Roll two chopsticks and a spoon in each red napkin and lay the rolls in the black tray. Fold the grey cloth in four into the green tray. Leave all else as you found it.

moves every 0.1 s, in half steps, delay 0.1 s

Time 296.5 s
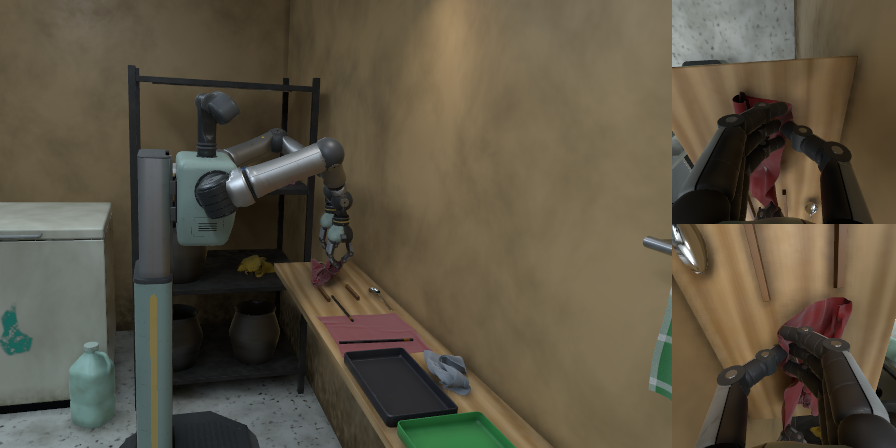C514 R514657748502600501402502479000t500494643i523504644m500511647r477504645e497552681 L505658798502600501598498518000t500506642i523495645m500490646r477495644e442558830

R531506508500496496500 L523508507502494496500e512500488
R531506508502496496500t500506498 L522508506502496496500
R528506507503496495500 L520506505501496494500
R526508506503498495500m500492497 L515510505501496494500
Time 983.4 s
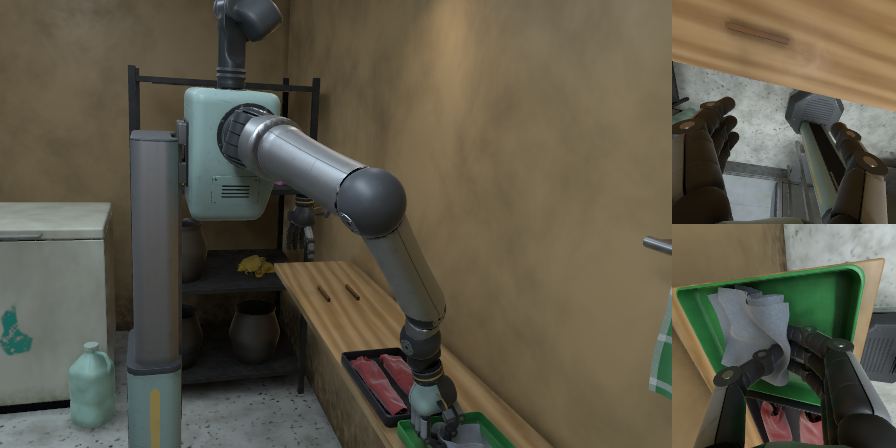C514 R565669499528595509408530474004t500490643i523509646m500512647r477509645e517543449 L480631687500600499544499410111t500565645i523437647m500437647r477437647e420531717

R496500500496500509500t500494502i500505501
R496500498496500509500t500492502i500505501m500504500r500505501
R495500497498500510500t500496501i500503500m500502500r500502500
R494500499497500512500t500495500i500505500m500504500r500505500
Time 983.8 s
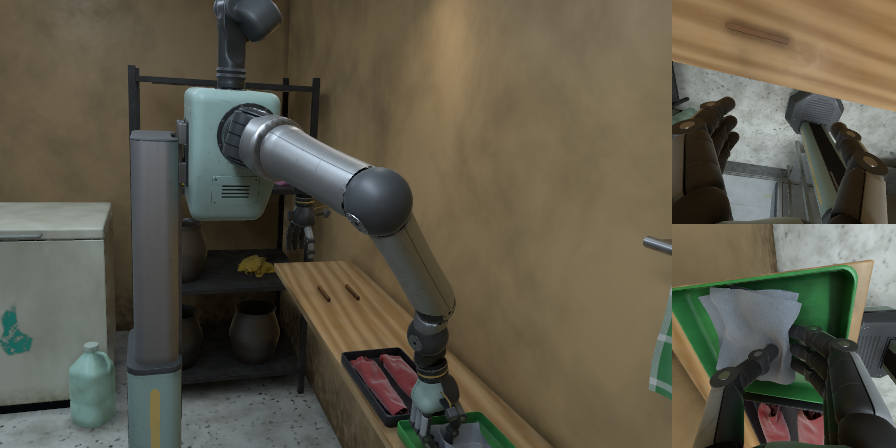C514 R565669499521597507406522473014t500484645i523514647m500515647r477514647e520543451 L480631687500600500544499410111t500565645i523437647m500437647r477437647e420531717

R494500499497500512500t500499500i500502500m500501500r500502500
R496498498497498512500t500496500i500504500m500504500r500505500
R496498498497500512500t500499500i500501500m500502500r500502500
R495498497497500512500t500495500i500505500m500505500r500505500
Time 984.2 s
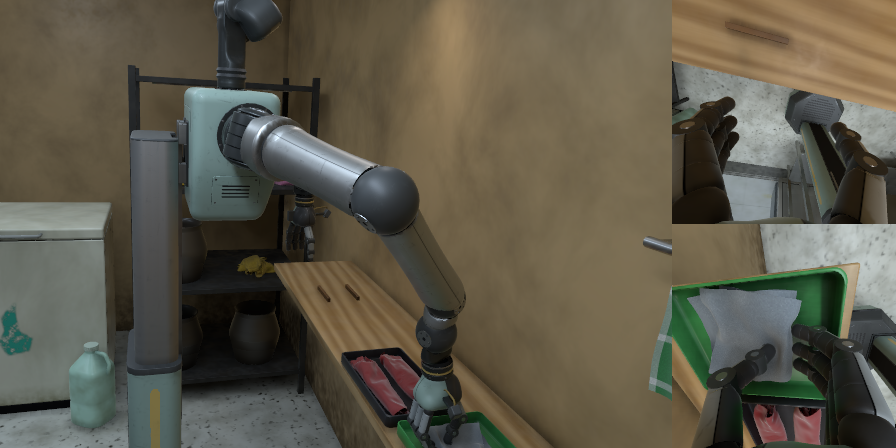C514 R564668498513599505405513473020t500480645i523518647m500518647r477518646e522543453 L480631687500600500544499410111t500565645i523437647m500437647r477437647e420531717

R495498497495500511500t500499500i500501500m500501500r500501500
R496498498496500509500t500496500i500504500m500504500r500504500
R496498500498500508500t500495500i500505500m500505500r500505500
hold
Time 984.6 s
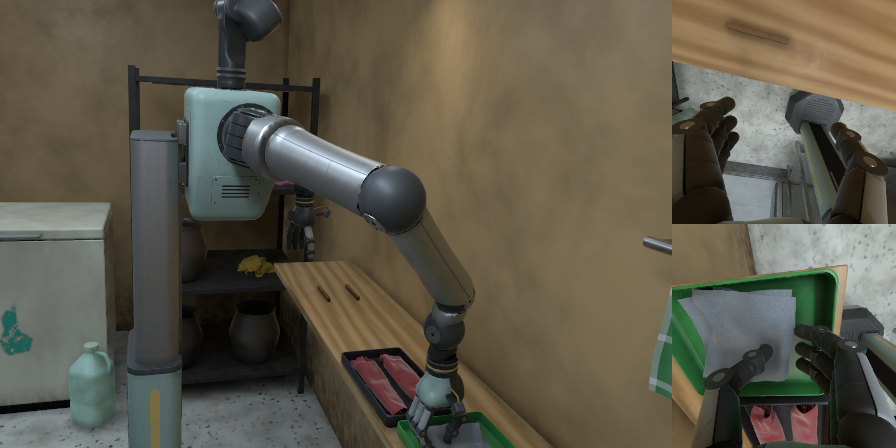C514 R563667498505600502404505473026t500477645i523521647m500521647r477522647e525543456 L480631687500600500544499410111t500565645i523437647m500437647r477437647e420531717

hold
Rm500501500r500501500
hold
R498500499t500498500i500501500m500501500r500501500
R500488500499500502500t500497500i500502500m500502500r500502500
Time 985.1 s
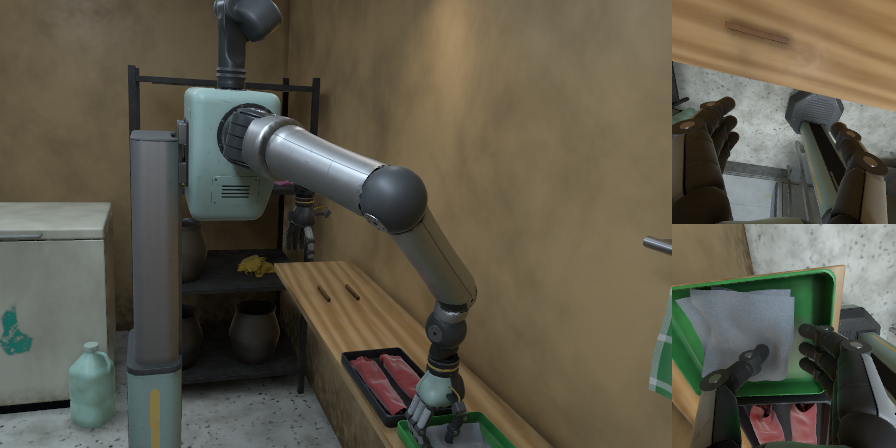C514 R563667498504600502404504473034t500474645i523525647m500525647r477525647e526542456 L480631687500600499544499410111t500565645i523437647m500437647r477437647e420531717

R500474500498500504500t500499500i500501500m500501500r500501500
R502466501498500504500t500496500i500504500m500504500r500504500
R502464501498500504500t500499500i500501500m500501500r500501500
R503462504t500496500i500504500m500504500r500504500
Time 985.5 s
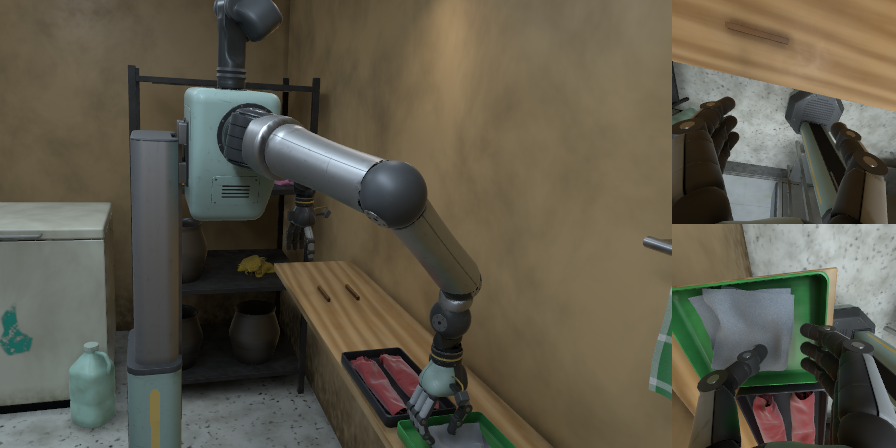C514 R563661498501600501404501473039t500471645i523528647m500528647r477528647e525541456 L480631687500600499544499410111t500565645i523437647m500437647r477437647e420531717

R503464508t500499500i500501500m500501500r500501500
R501464512t500496500i500504500m500504500r500504500
R502464514t500499500i500501500m500501500r500501500
R501464516t500496500i500504500m500504500r500504500e505480503
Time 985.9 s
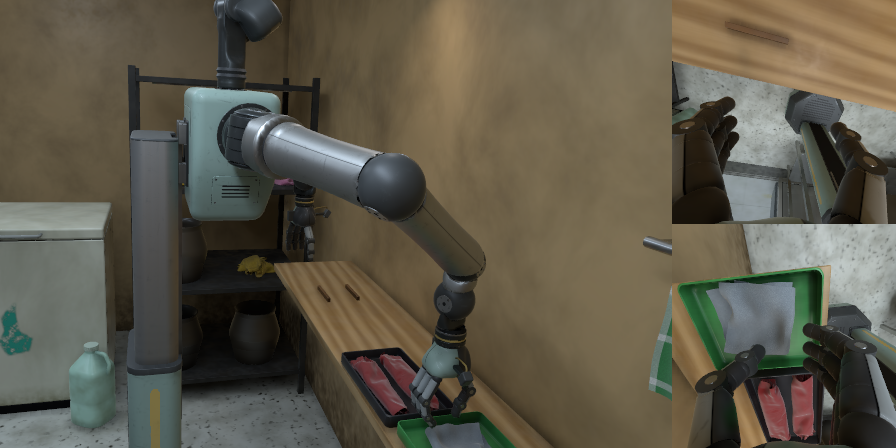C514 R564652501501600500404501473045t500468645i523531647m500531647r477531647e524537454 L480631687500600500544499410111t500565645i523437647m500437647r477437647e420531717

R501466516t500499500i500501500m500501500r500501500e508482506
R502470514t500495500i500504500m500504500r500504500
R501478512t500493500i500507500m500507500r500507500
R499488506t500493500
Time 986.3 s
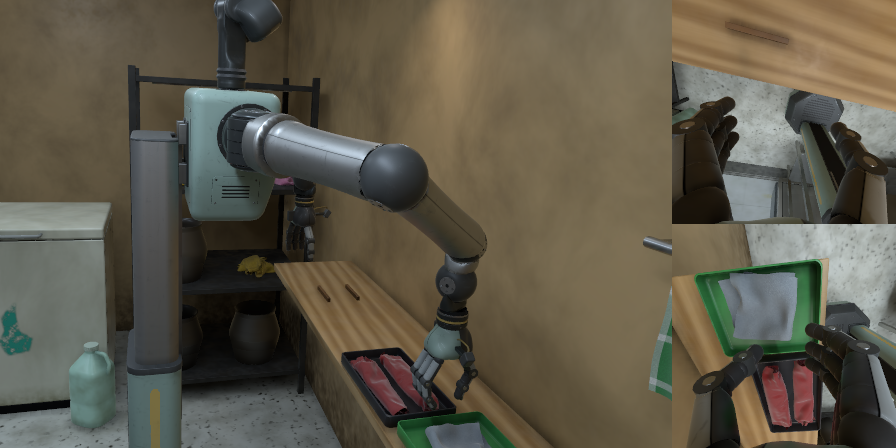C514 R565645504500600500404501473053t500464645i523535647m500535647r477535647e525534455 L480631687500600499544499410111t500565645i523437647m500437647r477437647e420531717

hold
hold
hold
R509516504t500501500i500498500m500498500r500498500
R521530508t500503500
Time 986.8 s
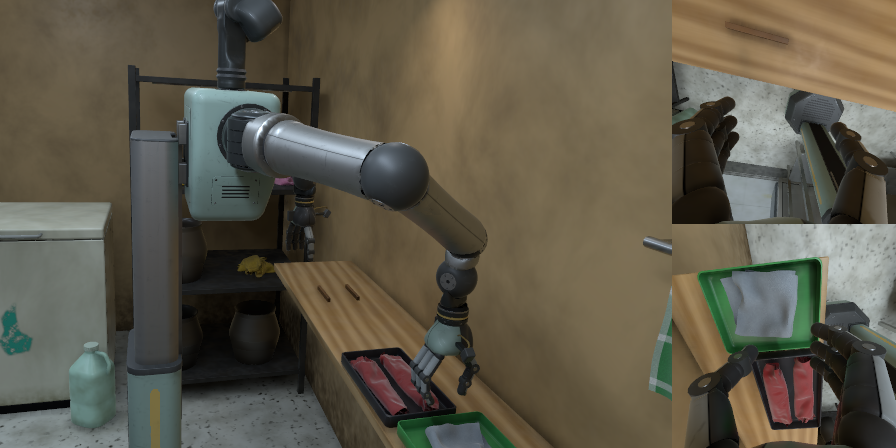C514 R565645504500600500404500473061t500460645i523539647m500539647r477539647e526534456 L480631687500600499544499410111t500565645i523437647m500437647r477437647e420531717

R530538512t500501500i500499500m500499500r500499500
R533544514t500504500i500496500m500496500r500496500
R533546514t500502500i500499500m500499500r500499500
R530546512t500505499i500497499m500497499r500497499
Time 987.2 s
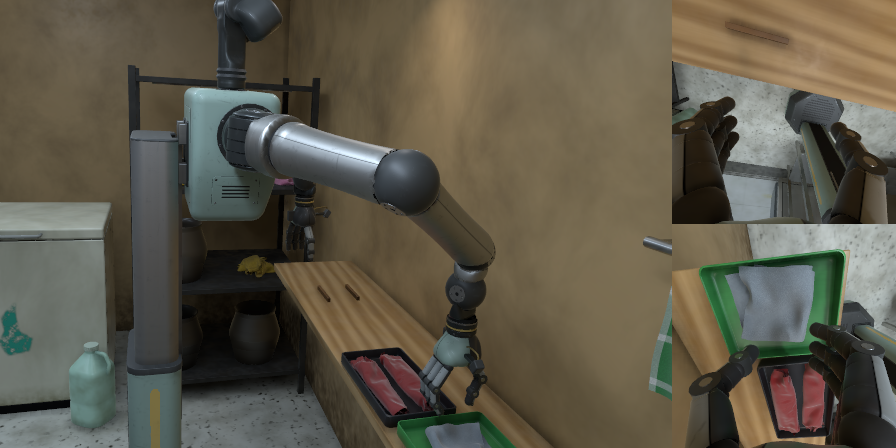C514 R571652507500600500404500473057t500462645i523537647m500537647r477537647e531537461 L481631687500600500544499410111t500565645i523437647m500437647r477437647e420531717

R523542508t500502500i500497500m500497500r500498500
R515536505t500501500i500499500m500499500r500499500
R507532503t500503500i500498500m500498500r500498500
R500528500t500501500r500499500
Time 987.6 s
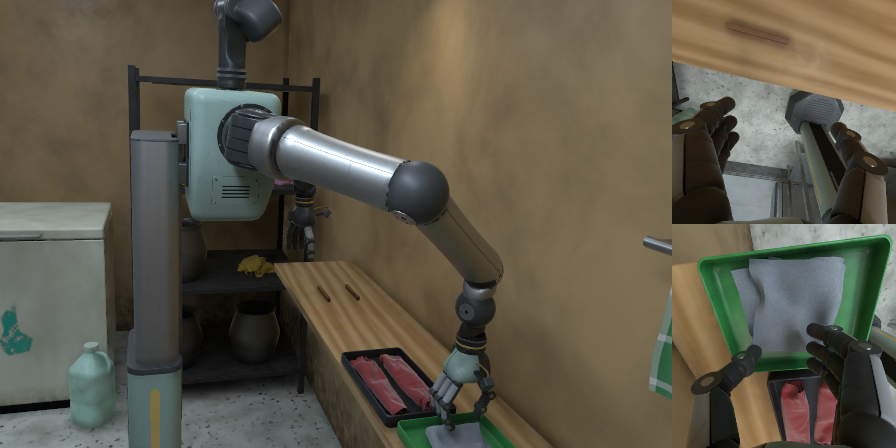C514 R576661509500600500404500473051t500465645i523534647m500534647r477534646e536542468 L480631687500600499544499410111t500565645i523437647m500437647r477437647e420531717

R498526499i500499500m500499500
R498524499t500504499i500498500m500498500r500498500
R498522499t500501500i500499500m500499500r500499500
R498518499t500502500i500499500m500499500
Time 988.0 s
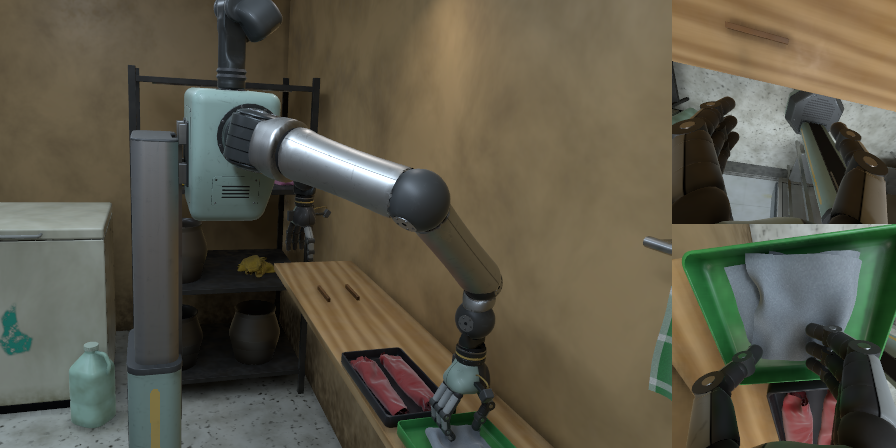C514 R577668509500600500404500473047t500467645i523532646m500532646r477533646e537546471 L480631687500600499544499410111t500565645i523437647m500437647r477437647e420531717

R498514499t500505500i500497500m500497500r500497500
Rt500506499
R496492498t500504500
R497476496i500498500m500498500r500498500
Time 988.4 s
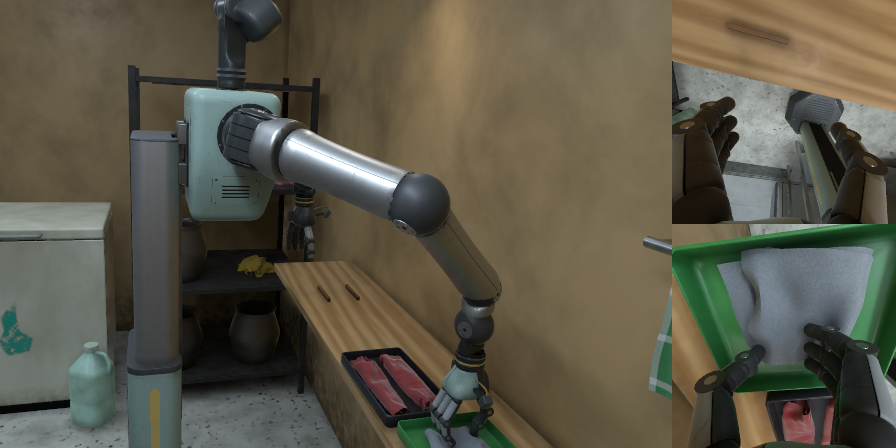C514 R577670509500600500404500473041t500471644i523530647m500530646r477530646e537546471 L480631687500600499544499410111t500565645i523437647m500437647r477437647e420531717

R498468495i500498500m500498500
R498470490
R499482473t500499500i500499500m500499500
R500494453t500498500i500501500m500501500
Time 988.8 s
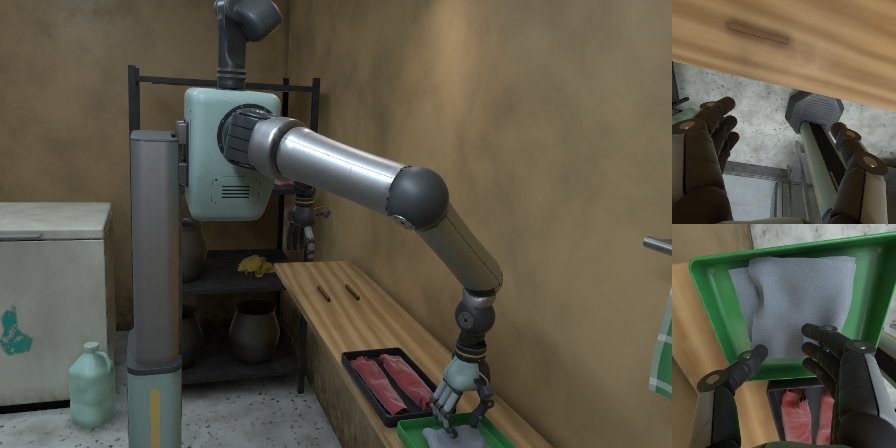C514 R577663508501600500404501473038t500472645i523528646m500528646r477529646e535543467 L480631687500600499544499410111t500565645i523437647m500437647r477437647e420531717

R500500438t500496500i500502500m500502500r500501500e486488478
R501502441
R501502461
hold
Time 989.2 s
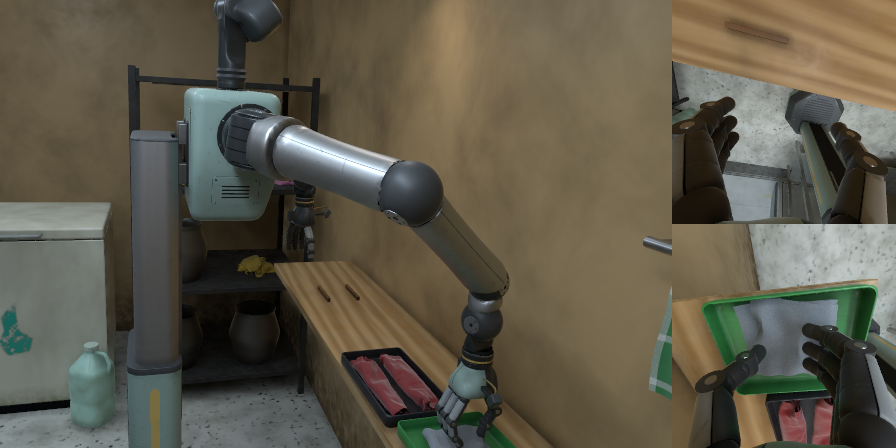C514 R577663495500600500404500473043t500469645i523529647m500530646r477530646e532541462 L480631687500600500544499410111t500565645i523437647m500437647r477437647e420531717

hold
hold
R497506501i500501500m500501500r500501500
R496514500t500499500
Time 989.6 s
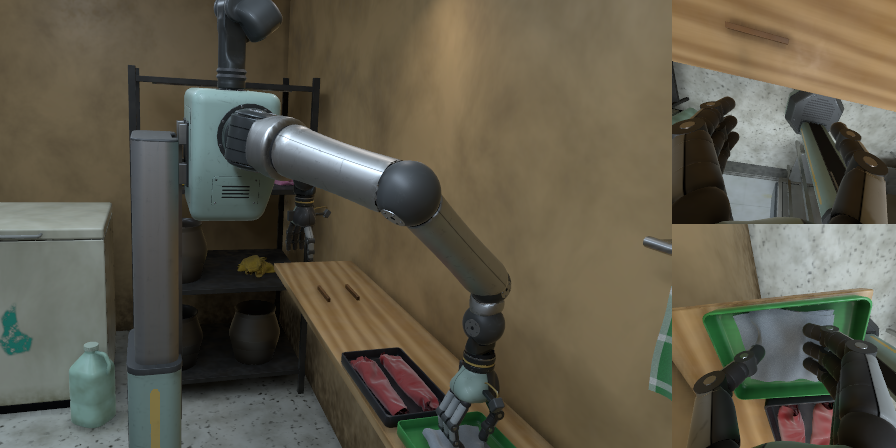C514 R577663495500600500404500473044t500468645i523530647m500530646r477530646e532541462 L480631687500600499544499410111t500565645i523437647m500437647r477437647e420531717

R496520498i500501500
R496522498i500501500m500501500r500501500
R496522498t500499500i500501500
R494520499t500498500i500501500m500501500r500501500
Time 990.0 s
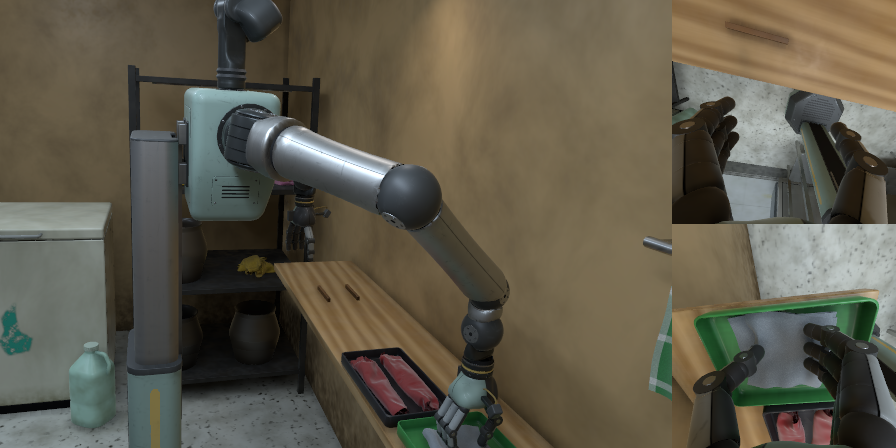C514 R577666495500600500404500473045t500468645i523531647m500531646r477531646e532543463 L480631687500600500544499410111t500565645i523437647m500437647r477437647e420531717

R496516500i500501500m500501500r500501500
hold
R498492499
R498476499
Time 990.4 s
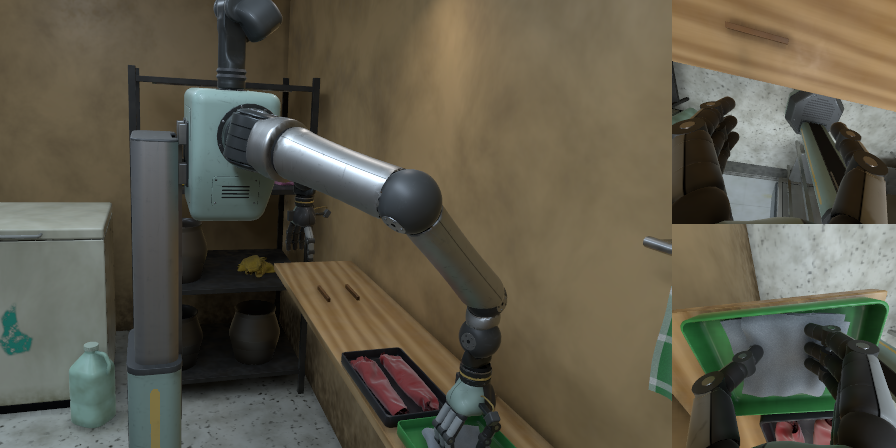C514 R576669495500600500404500473047t500466645i523532646m500531646r477532646e532544464 L480631687500600499544499410111t500565645i523437647m500437647r477437647e420531717

R498466499
R497464501
R496480498
R500494500
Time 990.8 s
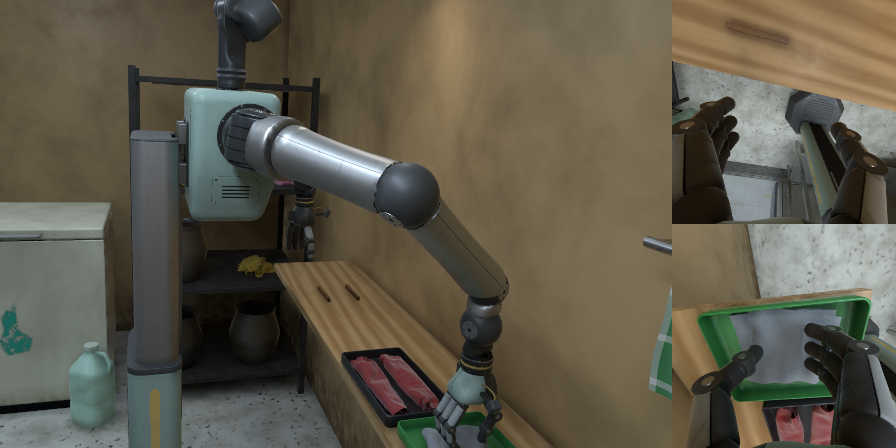C514 R576662495501600500404501473048t500466645i523532646m500532646r477532646e531541461 L480631687500600499544499410111t500565645i523437647m500437647r477437647e420531717

hold
hold
R493486501t500498500i500502500m500502500r500502500
R488468501
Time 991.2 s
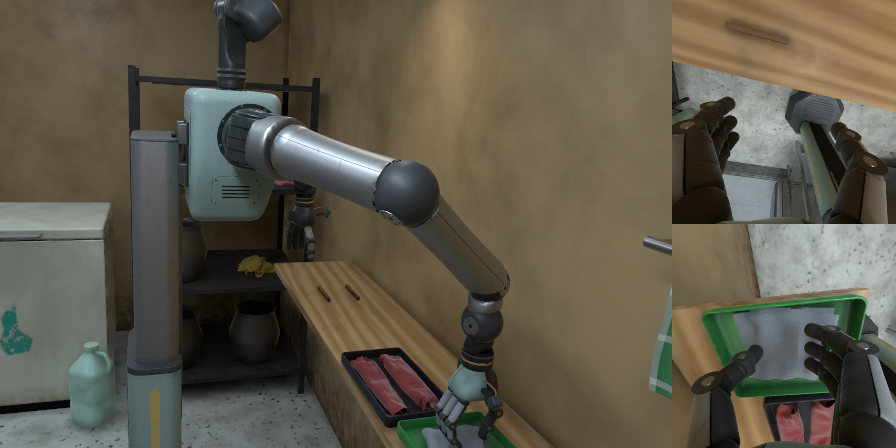C514 R576662495500600500404500473048t500466645i523532646m500532646r477532646e531541461 L481631687500600499544499410111t500565645i523437647m500437647r477437647e420531717

R488458503t500496500i500504500m500504500r500504500
R487454505t500498500i500502500m500502500r500502500
R488456503t500496500i500505500m500505500r500504500
R488466501
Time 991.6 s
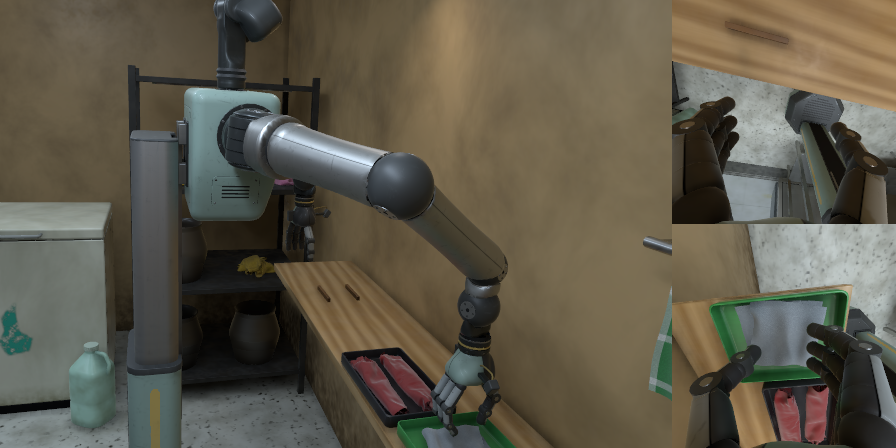C514 R574653496501600500404501473053t500464644i523534646m500534646r477534646e527537457 L480631687500600499544499410111t500565645i523437647m500437647r477437647e420531717

R493482501i500503500m500503500r500503500
hold
R500500500
hold
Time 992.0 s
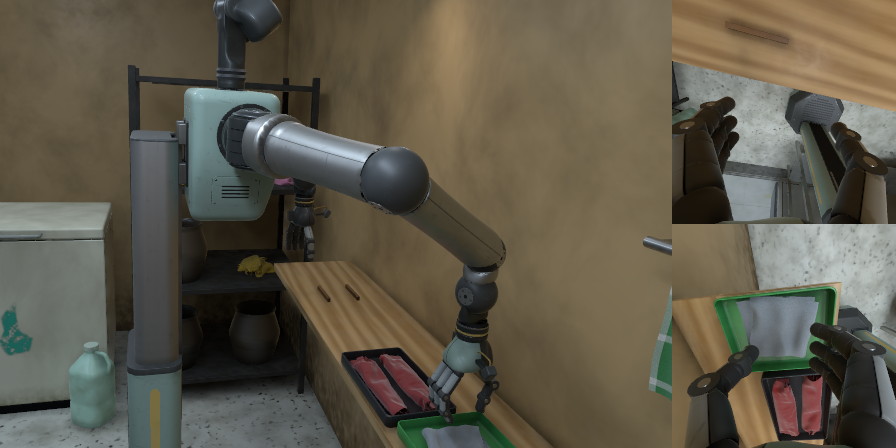C514 R573648496500600500404500473059t500461644i523538646m500538646r477538646e526535455 L480631687500600499544499410111t500565645i523437647m500437647r477437647e420531717

hold
hold
R492492498t500497500i500503500m500503500r500503500 L495500502i500499500
R487480498t500498500i500502500m500502500r500502500 L492498503t500501500i500498500m500498500r500498500
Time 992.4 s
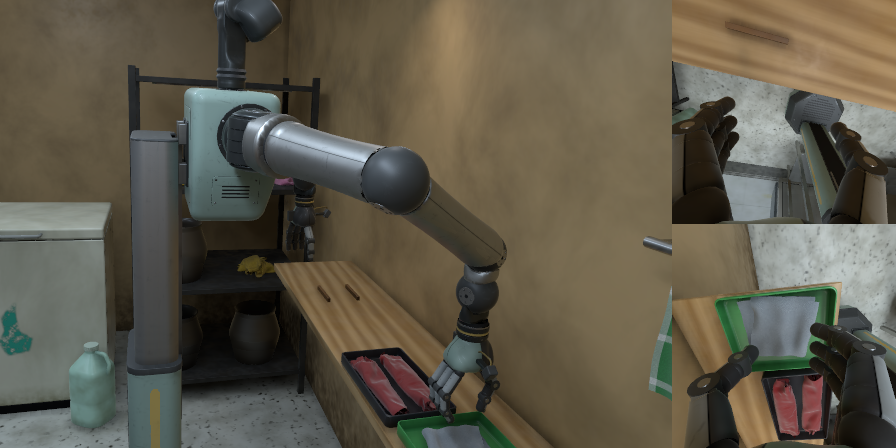C514 R573648496500600500404500473059t500461644i523538646m500538646r477538646e526535455 L480631687500600499544499410111t500565645i523437647m500437647r477437647e420531717

R485472499t500495500i500505500m500505500r500505500 L489496504
R484468501t500498500i500501500m500501500r500501500 L487496505t500502500i500498500
R484464501t500495500i500504500m500504500r500504500 L487496505
R481464502t500498500i500501500m500501500r500501500 L487496505i500499500m500499500r500499500
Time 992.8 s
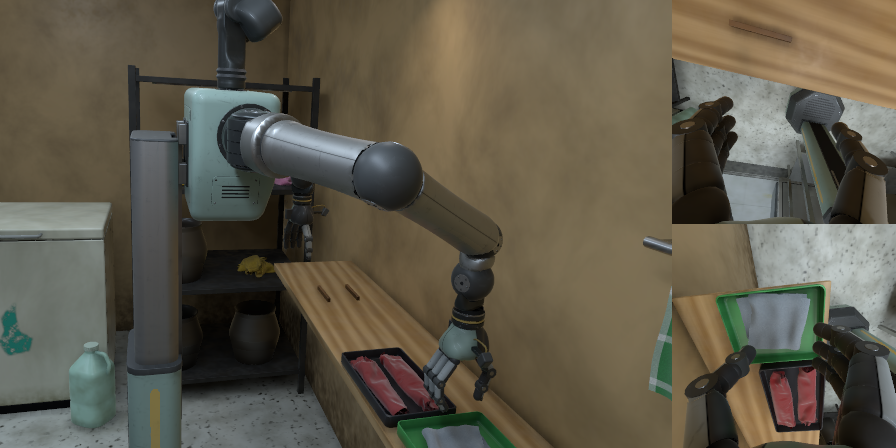C514 R569640496501600500404501473067t500457644i523542646m500542646r477541646e522533452 L478629689500600499544499410114t500567645i523435647m500435647r477435647e416532717

R480464500t500495500i500504500m500504500r500504500 L487496505
R478468499t500499500i500501500m500501500r500501500 L487496505t500501500i500499500m500498500r500498500
R478472499t500496500i500504500m500504500r500504500 L484494506
R478476500t500499500i500501500m500501500r500501500 L483494508t500502500i500498500r500498500
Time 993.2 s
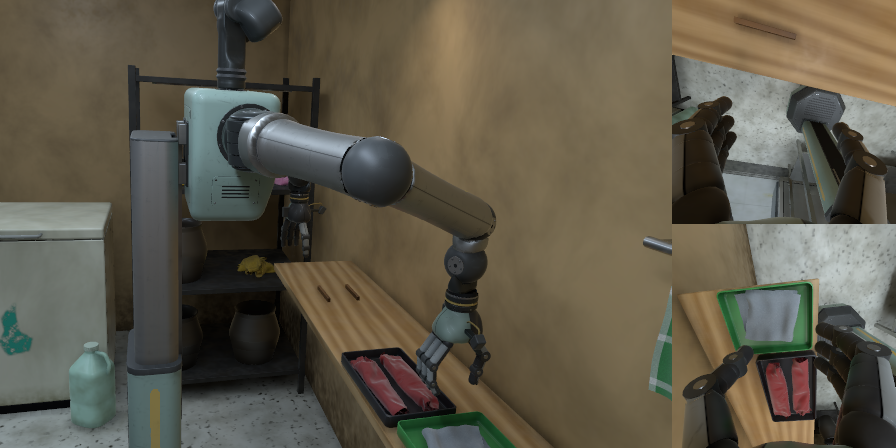C514 R565632496501600500404501473072t500454645i523544647m500544646r477544646e517531448 L475628690500600499544499410118t500568645i523434647m500433647r477433647e412532716

R474480499t500496500i500504500m500504500r500505500 L483494508
R472484498t500499500i500501500m500501500r500501500 L484494506m500499500
R470486497t500496500i500504500m500504500r500504500 L483494508t500501500i500499500
R467488495t500499500i500501500m500501500r500501500 L483494508t500501500i500499500m500498500r500499500
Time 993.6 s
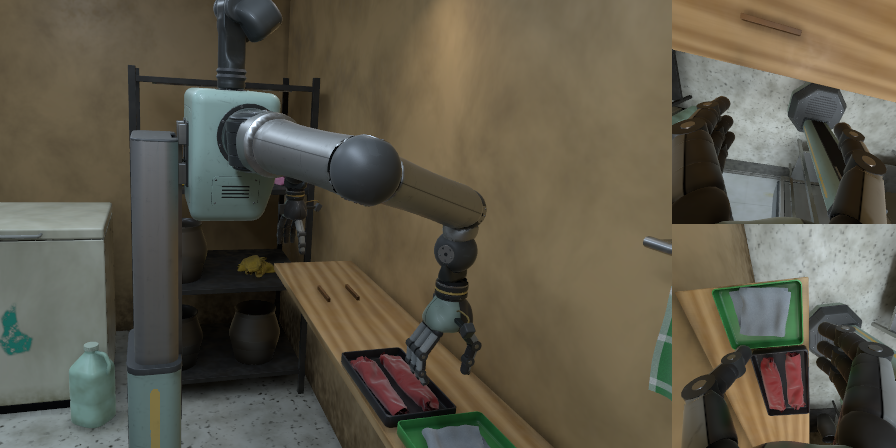C514 R559628496500600500404501473077t500452645i523547647m500547647r477547646e513531445 L472626692500600499544499410120t500570645i523432647m500432647r477432647e407533715

R465490494t500495500i500504500m500504500r500504500 L483494508t500501500
R463490494t500499500i500501500m500501500r500501500 L483494508t500501500i500499500r500498500
R460490492t500496500i500504500m500504500r500504500 L483494508t500501500r500499500
R459490494t500499500i500501500m500501500r500501500 L484494506t500502500i500498500m500499500r500499500
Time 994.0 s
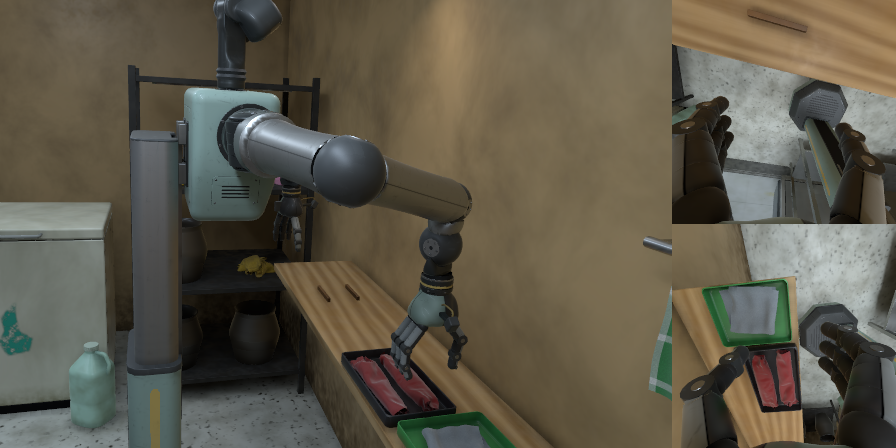C514 R553626495500600500404501473082t500449645i523549647m500549647r477549647e508531442 L469625693500600499544499410123t500571645i523430647m500430647r477430647e403533713

R459490494t500496500i500504500m500504500r500504500 L484494506i500499500
R459492494t500499500i500501500m500501500r500501500 L483494508i500499500m500498500r500499500
R461494493t500496500i500504500m500504500r500504500 L483494508r500499500
R461494493t500499500i500501500m500501500r500501500 L486494507t500501500i500499500r500498500
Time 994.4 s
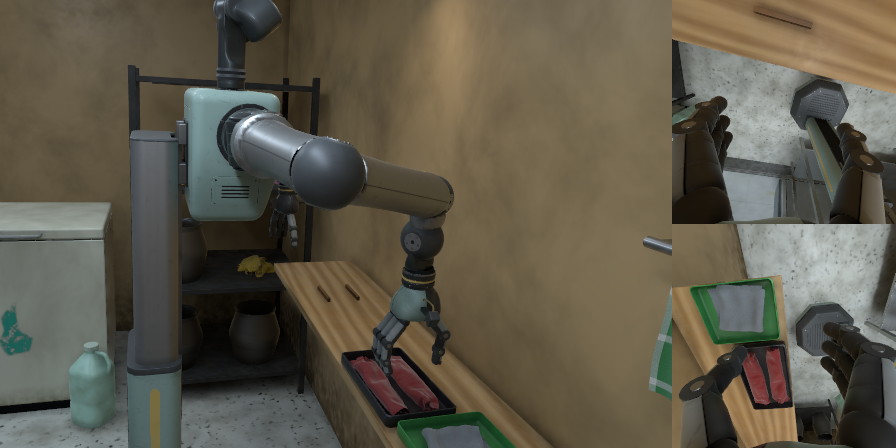C514 R544624493500600500404501473087t500447645i523552647m500552647r477552647e501532439 L466623695500600499544499410126t500573645i523429647m500428647r477429647e398534712

R463494494t500495500i500504500m500504500r500504500 L487496505i500499500r500499500
R463494494t500499500i500501500m500501500r500501500 L487496505t500502500i500498500m500499500r500499500e486494496
R468494494t500496500i500504500m500504500r500504500 L488496506i500499500e489494495
R469496494t500499500i500501500m500501500r500501500e473508492 L489498504i500499500m500499500r500499500e489494495
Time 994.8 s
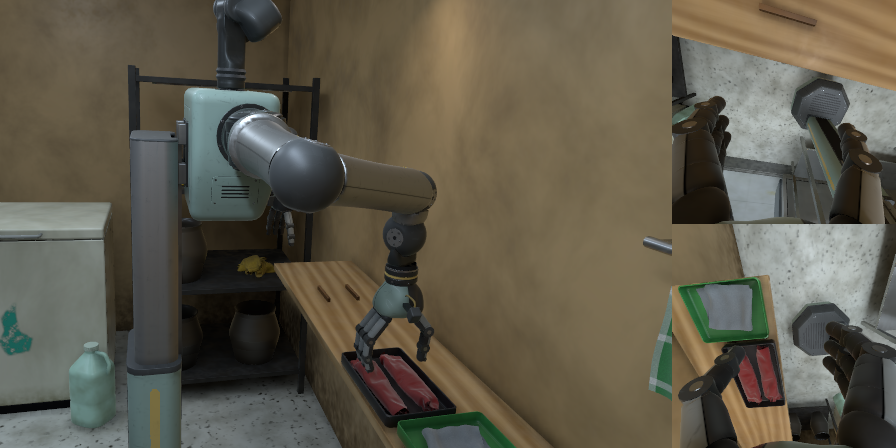C514 R536622492500600500404500473093t500444645i523555647m500555647r477555647e494533436 L463621696500600499544499410126t500575645i523427646m500427647r477427647e395534710

R473496496t500495500i500504500m500504500r500504500 L491498505m500499500e491496496
R479496497t500493500i500506500m500506500r500506500 L489498504502500501500e493498497
R488498497t500490500i500509500m500509500r500509500 Le494494499
R495502497t500491501i500511500m500511500r500510500
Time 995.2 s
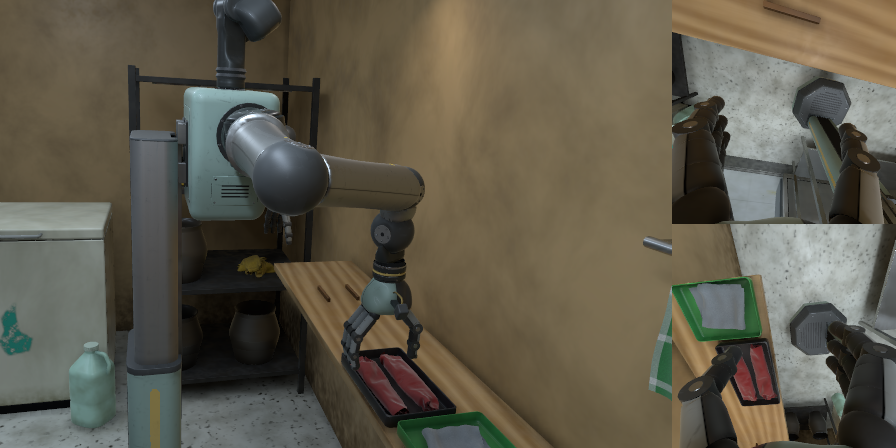C514 R531621491500600500404500473107t500437645i523562647m500562647r477562647e489534434 L461620697500600500544500410126t500575645i523426646m500426647r477426646e392533709

Rt500489500i500511499m500509500r500508500
Rt500490500i500508500m500508500r500507500
Rr500506500
hold
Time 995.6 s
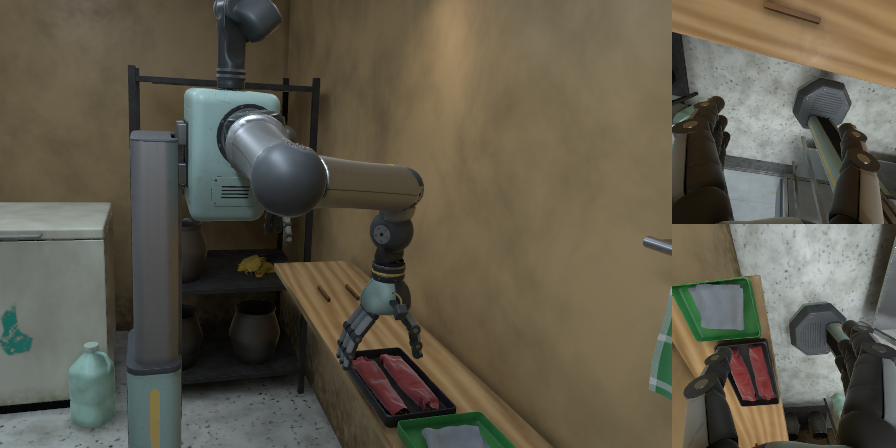C514 R531621491500600500404500473126t500426645i523573646m500573647r477572647e488534434 L461621697500600500544500410126t500575645i523426646m500426647r477426646e393533710

Rr500501500
hold
hold
hold
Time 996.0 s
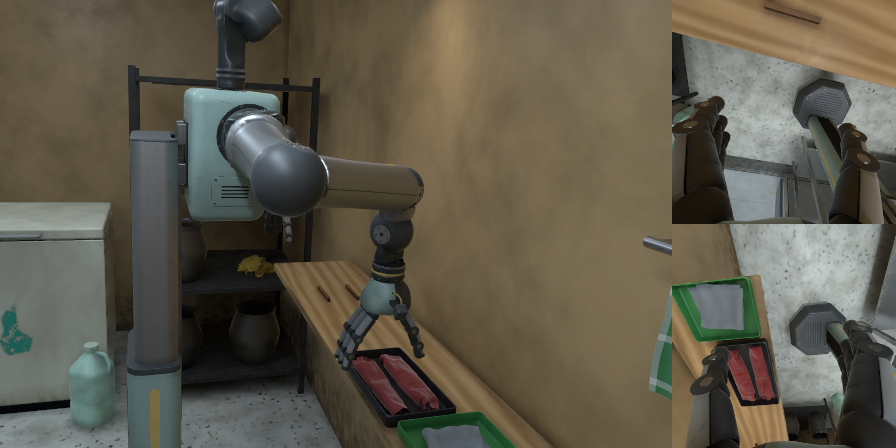C514 R531621491500600500404500473126t500424645i523574647m500574647r477574647e489534434 L461621697500600500544500410126t500575645i523426646m500426647r477426646e393533710

hold
hold
hold
hold
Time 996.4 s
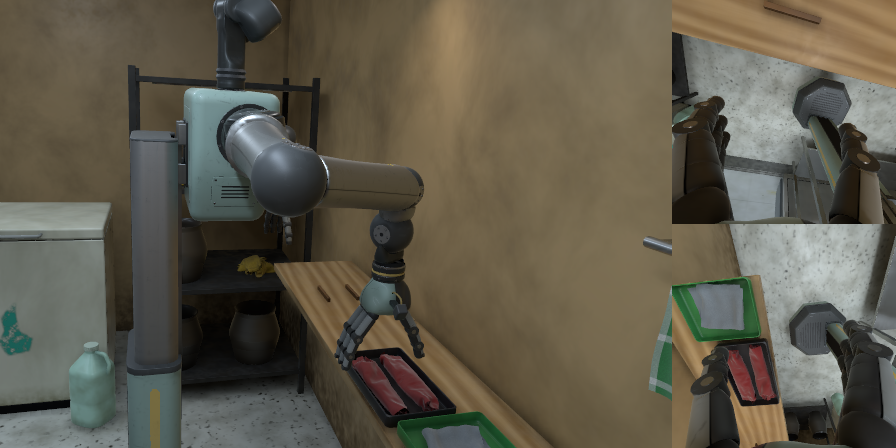C514 R531621491500600500404500473126t500424645i523574647m500574647r477574647e489534434 L461621697500600500544500410126t500575645i523426646m500426647r477426646e393533710

done
